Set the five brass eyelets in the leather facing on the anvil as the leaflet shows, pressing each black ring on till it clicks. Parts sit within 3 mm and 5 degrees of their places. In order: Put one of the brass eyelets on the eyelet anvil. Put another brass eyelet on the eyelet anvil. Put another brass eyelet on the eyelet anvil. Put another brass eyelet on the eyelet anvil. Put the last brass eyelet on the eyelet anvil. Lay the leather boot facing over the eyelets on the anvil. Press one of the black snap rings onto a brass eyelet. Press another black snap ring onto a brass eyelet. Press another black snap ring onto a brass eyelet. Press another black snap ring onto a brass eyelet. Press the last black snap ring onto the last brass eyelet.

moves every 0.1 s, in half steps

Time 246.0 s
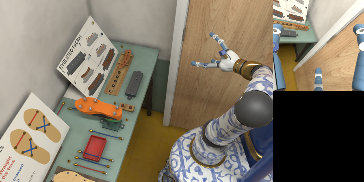C554 R566698442438528573576496565142t500418647i571541647m429541647e567641336

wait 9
R498500501
R494506505499494494500t500506500i495497500m505497500
R485514510497488488500t500512500i490494500m510494500
R476524516496482482500i490494500m510494500
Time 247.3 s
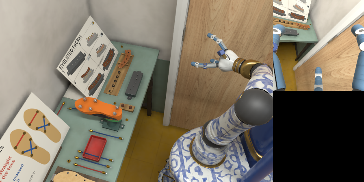C554 R565700443436531571573494568136t500424647i566538647m434538647e568641338

R471530518493476477500t500509499i491495499m509495499
R467532520494472474500t500506500i491495500m509495500
R467532518494472474500t500506500i490495500m510495500
R466534516497472475500t500506500i490494500m510494500
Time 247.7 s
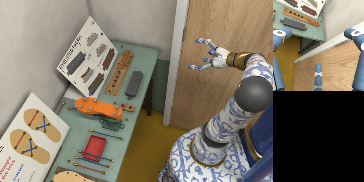C554 R558707447431546557557485581112t500434647i554531647m446531647e569639347

R466534516497472475500t500507500i490494500m510494500
R467532518497472475500t500507500i490494500m510494500
R464532517498470477500t500508500i490494500m510494500
R465532515500470476500t500508500i490494496m510494496
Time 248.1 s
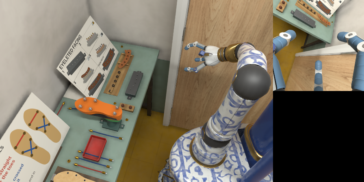C554 R552713449430558543538479590091t500441647i544526647m456526647e569638357

R465534515500470476500t500509500i490494492m510494492
R464532513500468478500t500509500i490494489m510494489
R462532514500468478500t500509499i490494489m510494489
R462532514503468479500t500511494i490494493m510494493
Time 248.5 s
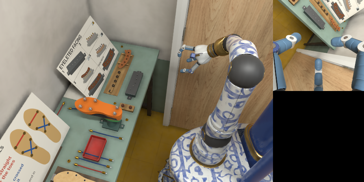C554 R544721452433569527513475596064t500452647i531518638m469518638e568638366

R463534511503470479500t500512489i491495496m509495496
R463534511503468479500t500512488i492495499m508495499
R461532512504468480500t500511491i495497499m505497499
R459532511504468480500t500509496i495497500m505497500
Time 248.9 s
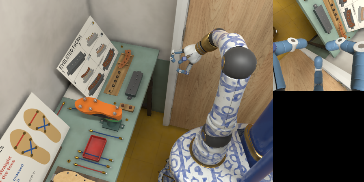C554 R535729454441580513484473595036t500468634i520511633m480511633e566640375

R458532509504468480500t500507498
R458532509505466482500t500505499
R458532509505466482500t500505500
R455532508505466482500t500503500
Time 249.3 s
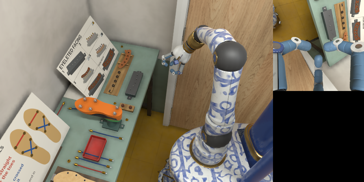C554 R527736456450587502458474587026t500476632i517510633m483510633e561642384

R452532507506466484500t500504499i495497497m505497497
R452534507506466486500t500502500i499500500m501500500
R452534507506466486500t500503499i496498498m504498498
R451534504506466486500t500501500i502501501m498501501
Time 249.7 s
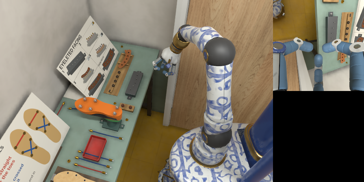C554 R517743457461592494435477573020t500480632i515509632m485509632e555645391

R448532503506464486500i502501501m498501501
R447534501507464488500t500500501
R447534501507466488500e471520527
R445534500508466489500
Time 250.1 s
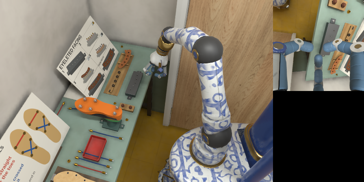C554 R508750457471595490419481555022t500480632i516509632m484509632e549650397

R442534499508464489500
R440536495508462489500
R441536493508464489500
R439534489509464491500
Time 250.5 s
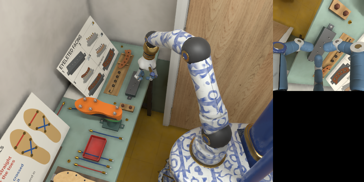C554 R495758456483598489405486528023t500480633i517509633m483509633e540655402

R437536488509464491500
R436538486509464491500
R435538485508464494500
R433538481508462494500
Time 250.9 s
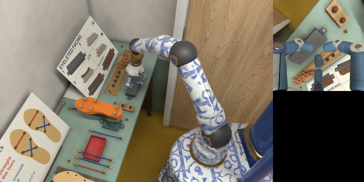C554 R483765454491599491400491505023t500480633i517509633m483509633e531661404

R432538479508462494500
R432540475509464496500
R433540472509464496500
R435538471509464496500
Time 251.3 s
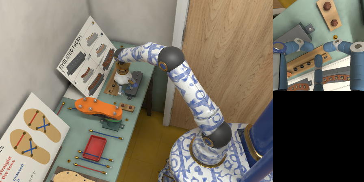C554 R468775448497600496403496474023t500480633i517509633m483509633e520668404

R438536472507468497500
R453528476505474497500
R467518482504482500500
R484508490
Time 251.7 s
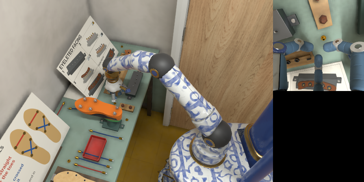C554 R458781443500600500410500456023t500480633i517509633m483509633e513674403

R495502498
R500500500500500500500
hold
R500502500
R499516498
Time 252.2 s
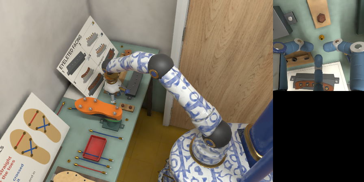C554 R457781443500600500411500455023t500480633i517509633m483509633e513674403

R497532495
R496546491
R496550491
R497542493
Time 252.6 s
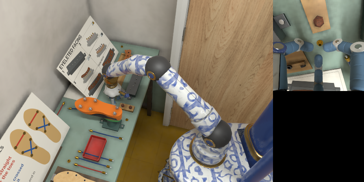C554 R456788442500600500411500455023t500480633i517509633m483509633e510678404

R498530496
R500516500
hold
hold
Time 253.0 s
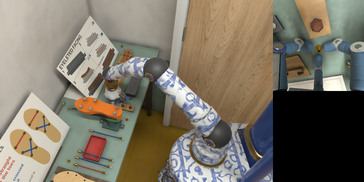C554 R456794441500600500411500455023t500480633i517509633m483509633e509681405

hold
Rt500506500i496498500m504498500
hold
Ri496498500m504498500
Rt500504500i496497500m504497500
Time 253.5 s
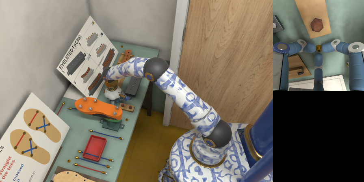C554 R456794441500600500411500455014t500486633i513508633m487508633e509681405

Rt500504500i496497500m504497500
Rt500504500i496497500m504497500
Rt500505500i495498500m505498500
Rt500505500i495498500m505498500
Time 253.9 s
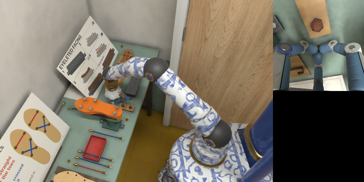C554 R456794441500600500411500455005t500490633i510505633m490505633e509681405

Rt500505500i497499500m503499500
Rt500501498i497498497m503498497
Rt500502497i495497495m505497495
hold
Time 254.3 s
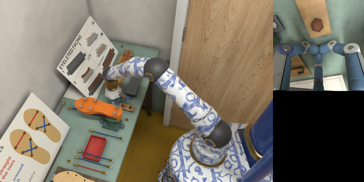C554 R456794441500600500411500455003t500491633i508504633m492504633e509681405

R501490502t500503497
R504474505
R514458515
R532452534
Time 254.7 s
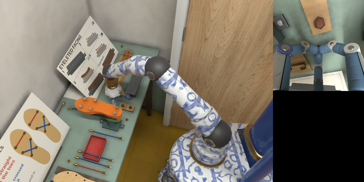C554 R457790442500600500411500455003t500491632i508504633m492504633e511678404

R546452549
R555454558
R555460560
R552468557
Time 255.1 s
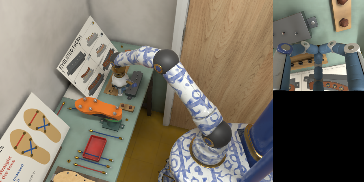C554 R467780454499600500411500455003t500491632i508504633m492504633e519673408

R543478548
R533486535
R519492522
hold
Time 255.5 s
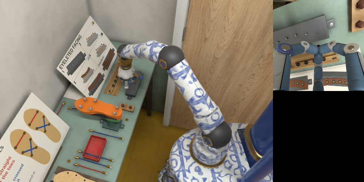C554 R474776462500600500411500455003t500491632i508504633m492504633e523672411

hold
hold
R506518495
R514538491
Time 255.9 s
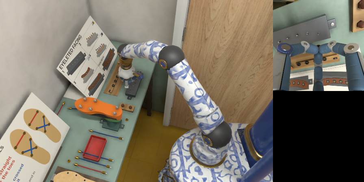C554 R475776462500600500411500455003t500491632i508504633m492504633e523672411

R515546490
R512544492
R506534495
R502522499
